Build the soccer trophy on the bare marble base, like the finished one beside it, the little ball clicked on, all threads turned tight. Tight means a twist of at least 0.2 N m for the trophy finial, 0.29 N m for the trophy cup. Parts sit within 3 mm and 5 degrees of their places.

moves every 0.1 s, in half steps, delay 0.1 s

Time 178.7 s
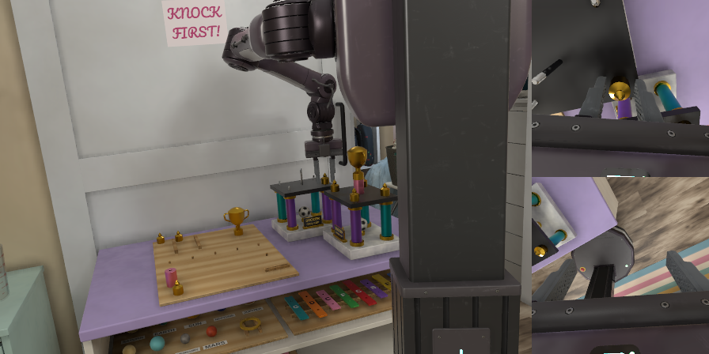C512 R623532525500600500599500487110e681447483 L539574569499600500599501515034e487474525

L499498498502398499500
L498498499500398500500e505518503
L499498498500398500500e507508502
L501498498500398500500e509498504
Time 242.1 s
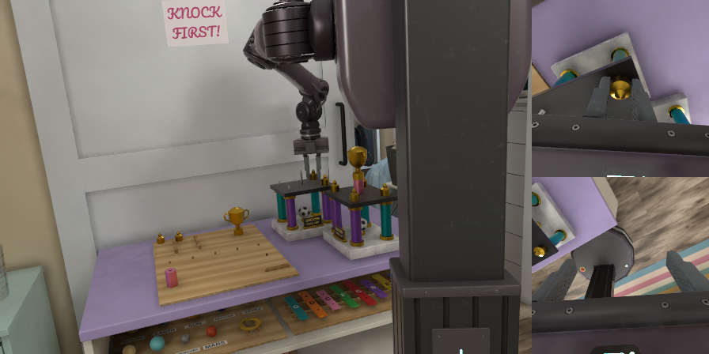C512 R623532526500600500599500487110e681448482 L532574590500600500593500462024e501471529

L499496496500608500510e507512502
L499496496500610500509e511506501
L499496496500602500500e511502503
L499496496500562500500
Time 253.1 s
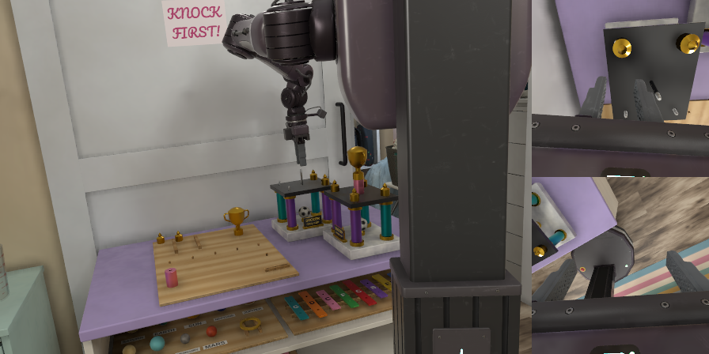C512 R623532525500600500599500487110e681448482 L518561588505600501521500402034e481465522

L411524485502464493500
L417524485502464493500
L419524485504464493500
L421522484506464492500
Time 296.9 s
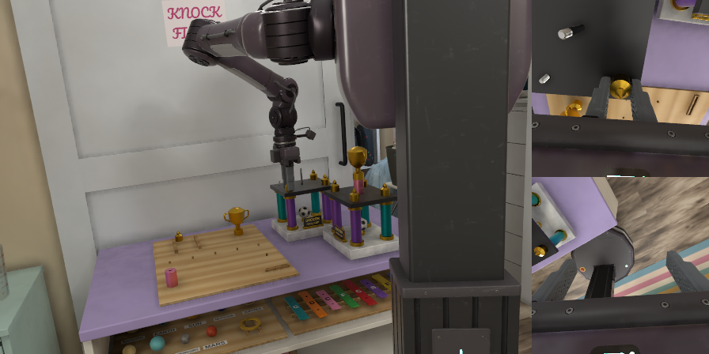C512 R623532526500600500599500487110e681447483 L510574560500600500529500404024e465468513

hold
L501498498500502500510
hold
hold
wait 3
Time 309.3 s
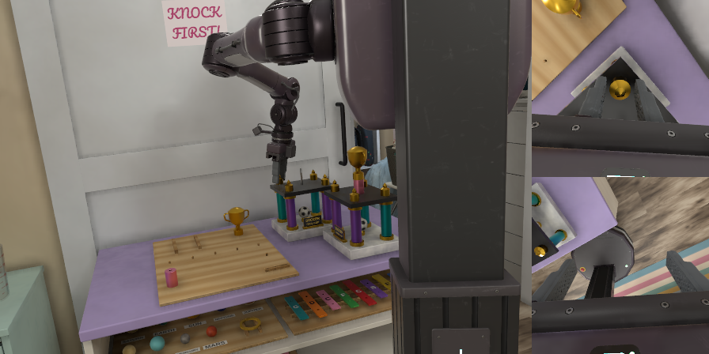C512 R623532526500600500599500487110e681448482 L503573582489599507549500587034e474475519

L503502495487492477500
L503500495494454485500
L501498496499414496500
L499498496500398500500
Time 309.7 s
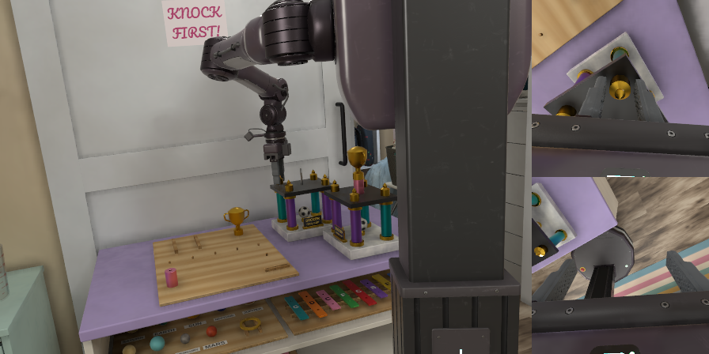C512 R623532526500600500599500487110e681448482 L503573581500600500517500599034e473479518

L499498498500394500500e510502506
L501498498500394500500
L501498498500394500500e510496508
L499500496500394500500
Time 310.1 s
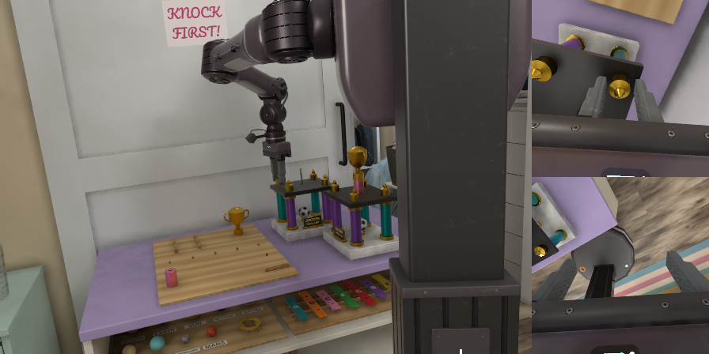C512 R623532525500600500599500487110e681447483 L503573581500600500440500580034e473479518

L502496499500394500500e510500506
L501498496500392500500
L501498498500394500500e507504504
L499500496500394500500e508500506
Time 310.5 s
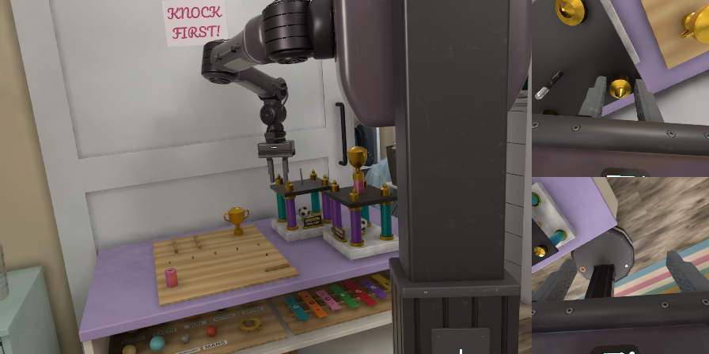C512 R623532526500600500599500487110e681447483 L503573581500600500401500510034e473479518

L499496498500394500479
L501496498500392500500
L501500496500400500500
L499500496500440500500
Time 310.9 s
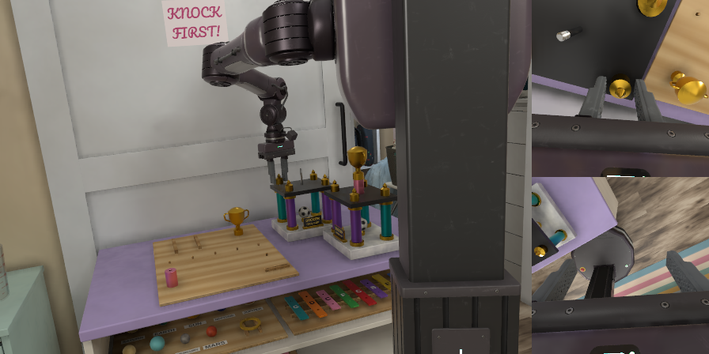C512 R623532526500600500599500487110e681448482 L503573582500600500423500436030e473482518

L499498496500480500500
hold
hold
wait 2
L501498498500544500500e510490506
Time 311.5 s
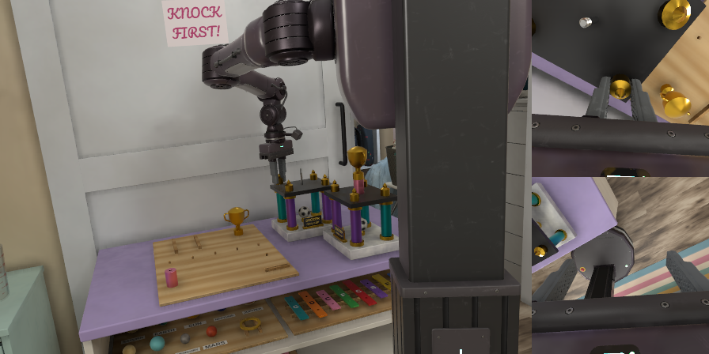C512 R623532526500600500599500487110e681448482 L503573582500600500430500429024e473483518

L501498498500586500500
L499498498500600500500
L499498496500602500500
L499498496500602500500e510480508
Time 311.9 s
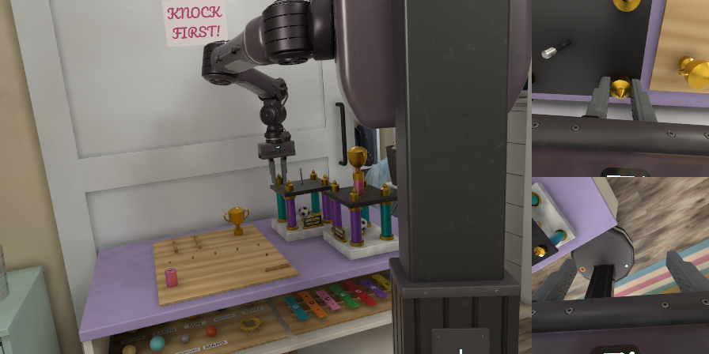C512 R623532526500600500599500487110e681447483 L503573582500600500400500493024e473479518

L499498496500602500500
L499498496500602500500
L499500496500602500500
L499500496500602500500
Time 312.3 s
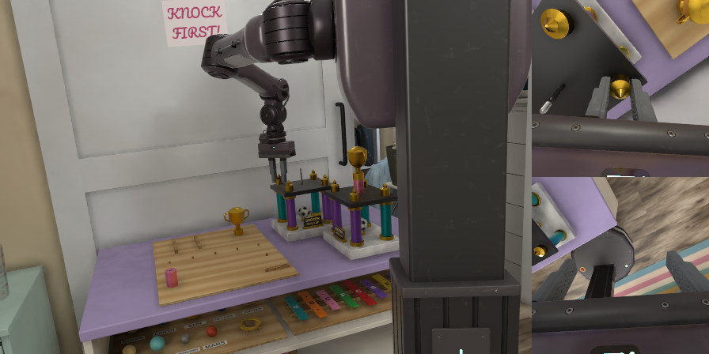C512 R623532526500600500599500487110e681447483 L504573582500600500425500566024e474475519

L499500496500602500500e513482509
L499500496500602500500
L499500498500602500500
L498500499500602500500
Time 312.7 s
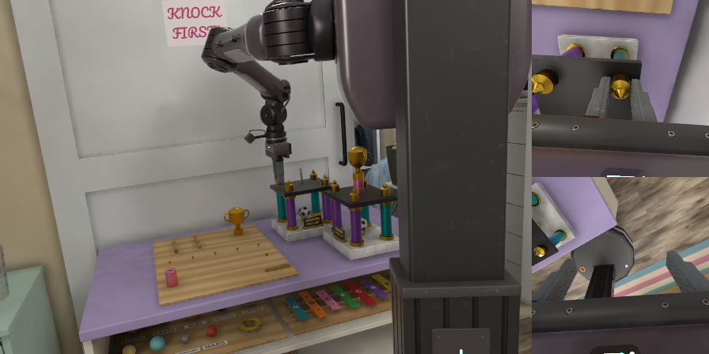C512 R623532525500600500599500487110e681448482 L504573581500600500493500600024e475471520

L498500499500602500500
L498500499500600500500e510494506
L498500499500602500500e507502504
L498500499500602500500e503508503
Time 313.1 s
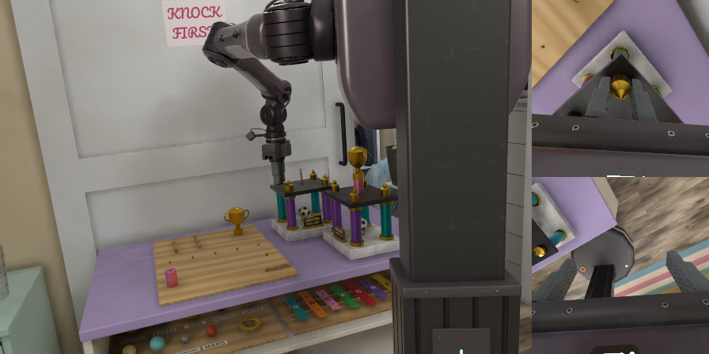C512 R623532525500600500599500487110e681448482 L504573581500600500566500575024e476469520

L498500499500602500500
L498500499500602500500e505502505
L498500499500602500500
L499500498500600500500e505502505
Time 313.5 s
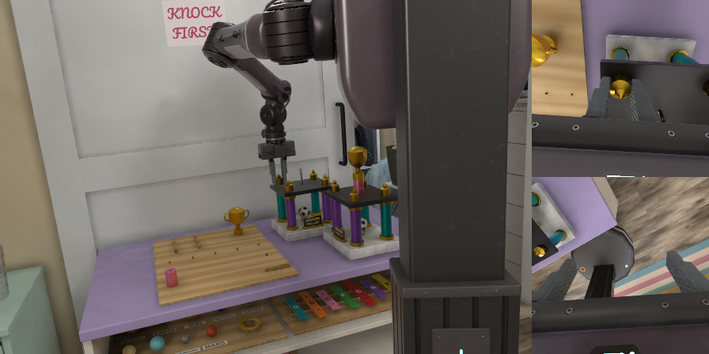C512 R623532525500600500599500487110e681447482 L503573581500600500600500507024e476469520

L499500498502602499500e502510501
L499502498502602499500
L499502498500602500500e505508505
L499502498500602500500
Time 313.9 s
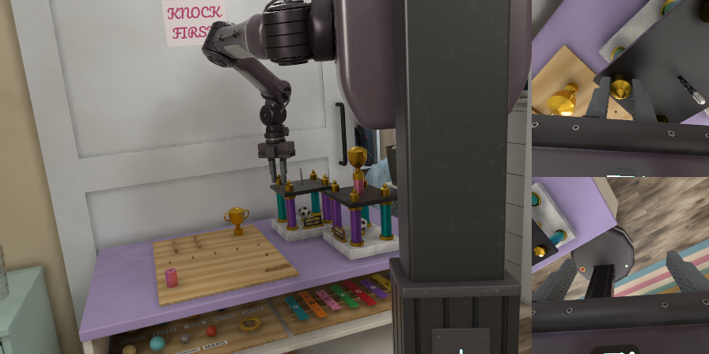C512 R623532525500600500599500488110e681448482 L503573581500600500576500435024e476470520

L499502498500602500510e505500505
L499502498500602500509e505504505
L499502498500594500500
L499502498500560500500e505502505
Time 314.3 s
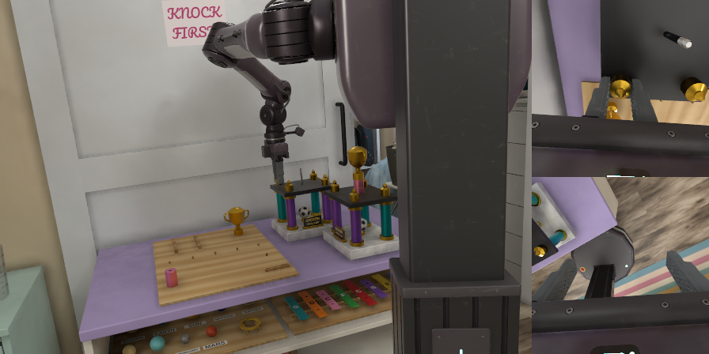C512 R623532526500600500599500487110e681447483 L503574581500600500510500400034e477469520

hold
hold
hold
hold
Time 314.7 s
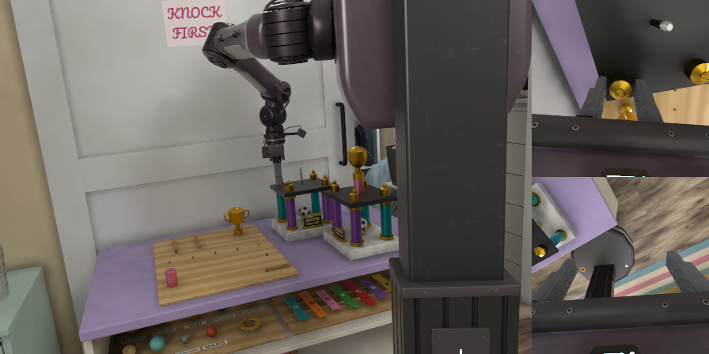C512 R623532525500600500599500487110e681447482 L503574581500600500501500400033e476469520

hold
L501498498500454500500
L501498498500408500500
L499498498500392500500
L501498498500392500500
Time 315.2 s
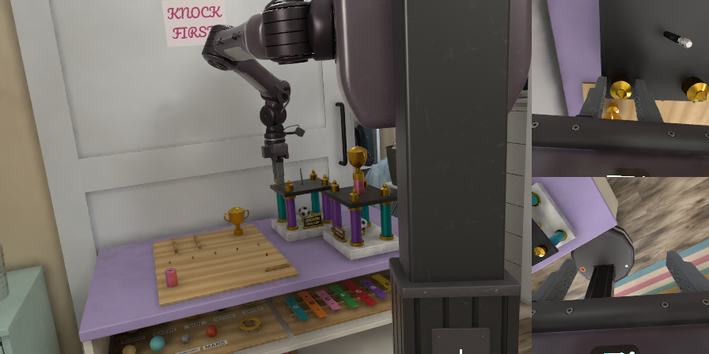C512 R623532526500600500599500487110e681447482 L503574582500600500544500410033e475473520

L501500496500392500500
L499500496500392500500
L499498498500392500500
L501498498500392500500
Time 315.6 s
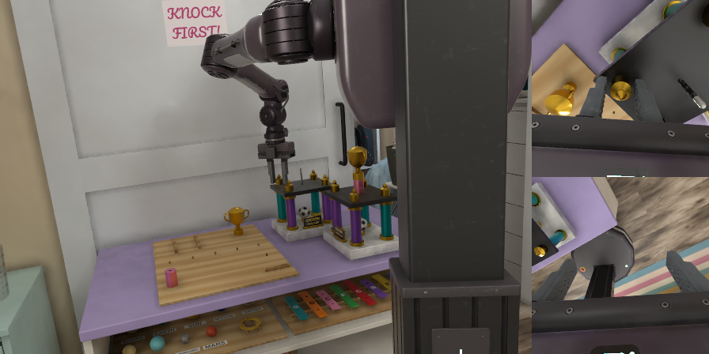C512 R623532526500600500599500487110e681447482 L503574582500600500596500473033e474478519

L501498496501392502500
L501498496500392500500e505508503
L501498498500392500500e510500508
L499498498500392500500
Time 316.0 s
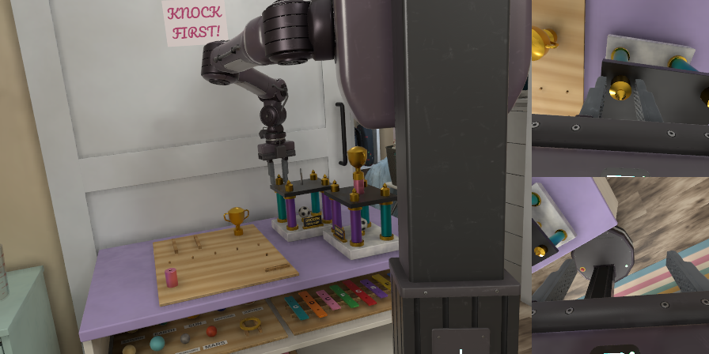C512 R623532526500600500599500487110e681447482 L503574581500600500585500553033e473480518

L501498498500392500500e507504502
L499500496500392500500e508498506
L501496498500392500500e510494508
L501498498500392500500
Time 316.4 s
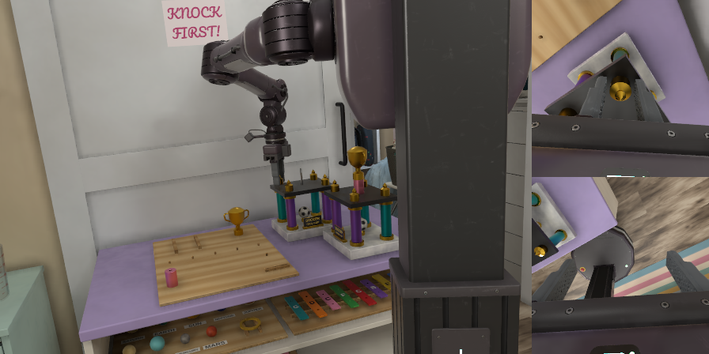C512 R623532526500600500599500487110e681447482 L503574581500600500518500598033e473479518

L501498498500392500500e507504502
L499500496500392500500e508500506
L499496498500392500500e507500504
L501498498500390500480e510504506
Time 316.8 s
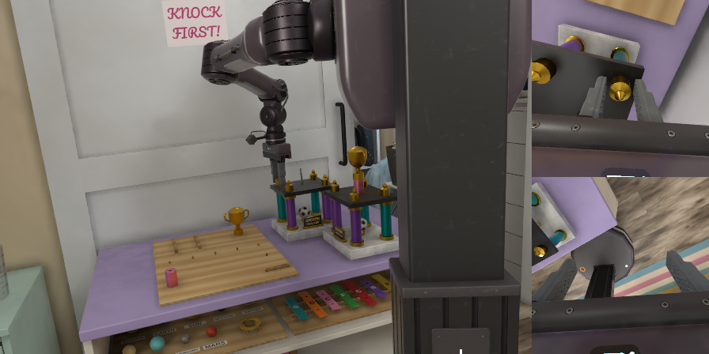C512 R623532526500600500599500487110e681447482 L503574582500600500439500579033e473480518

L501498498500392500500e510502508
L501498496500400500500
L499498496500438500500
L499500496500486500500
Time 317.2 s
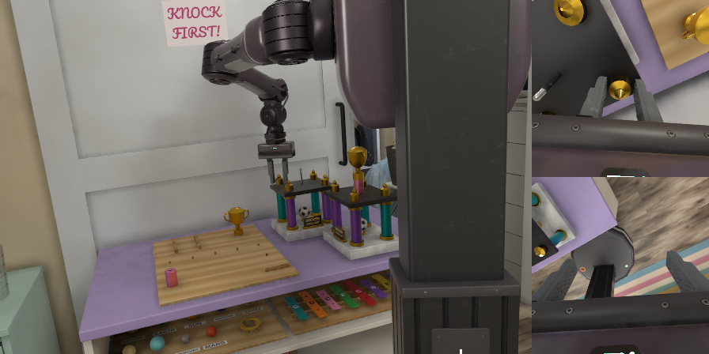C512 R623532526500600500599500487110e681447482 L503574581500600500401500515024e473481518

L499498498500542500500
L499498498500588500500e510484506
L499498498500606500500
L499498498500608500500
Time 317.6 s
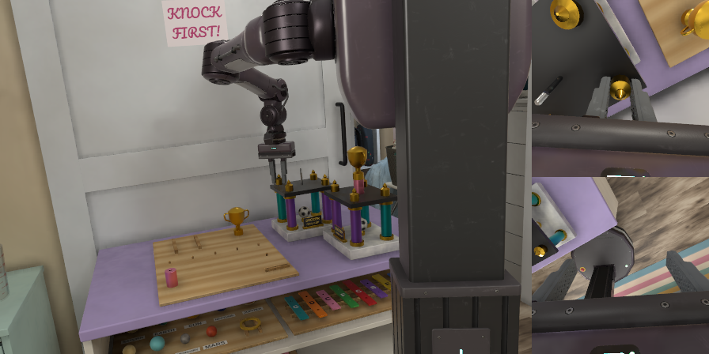C512 R623532525500600500599500487110e681448482 L503574581500600500416500554023e474478519

L499498498500608500500
L499498498500610500500e515478508
L499498498500608500500
L499498498500608500500
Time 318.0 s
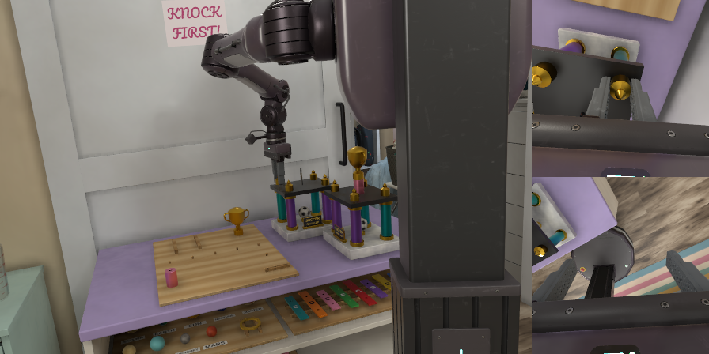C512 R623532526500600500599500487110e681447482 L504574581500600500483500599023e475474519

L499498498500608500500
L499498498500608500500
L499498498500608500500
L499498498500610500500
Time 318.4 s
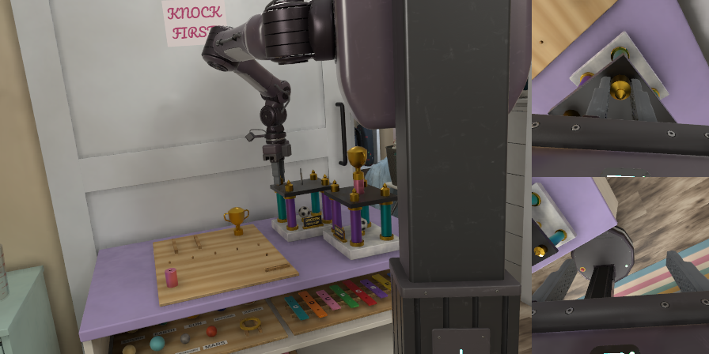C512 R623532526500600500599500487110e681448482 L503574581500600500562500579023e476470520

L499498498500608500500e505498505
L499498498500608500500e503510503
L499498498500608500500
L499498498500608500500e505502505
